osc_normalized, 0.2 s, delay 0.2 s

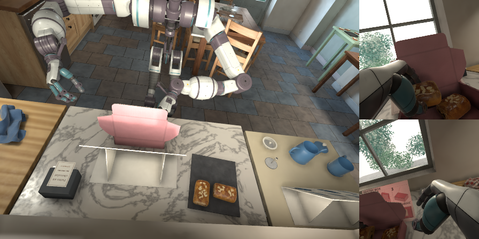R 675 -414 272, 18 72 -67, 97 -25 0, 40, tips 21 27 153, 30 88 155, 6 88 154. L 689 -37 133, 51 -39 -76, -84 -4 -55, 56, tips 21 -20 153, 29 -96 155, 6 -96 154. Base. Camera 1331 -30 917, -65 13 -75, 0 99 17

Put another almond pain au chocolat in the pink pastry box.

[0.000, 0.000, 0.000, 0.000, 0.000, 0.000, 0.32, 0.000, 0.000, 0.000, 0.000, 0.000, 0.000, 0.000, 0.000, 0.000, 0.044, 0.003, -0.135, 0.000, 0.000, 0.000, 0.11, 0.000, 0.000, 0.000, 0.000, 0.000, 0.000, 0.000, 0.000, 0.000, 0.000, 0.000, 0.000]
